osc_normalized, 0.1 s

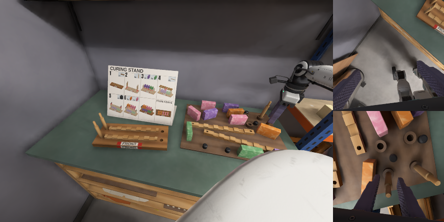R 205 -767 87, 0 0 -100, 31 -95 0, 40. L 480 216 404, 0 0 -100, 0 -100 0, 128. Base. Head -36 40. Camera 139 -50 532, 62 -45 -64, -59 -81 0

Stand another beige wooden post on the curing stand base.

[0.000, 0.000, 0.000, 0.000, 0.000, 0.000, 1.00, 0.000, 0.000, 0.000, 0.000, 0.000, 0.000, -1.00, 0.000, 0.000, 0.000, 0.000, 0.000]
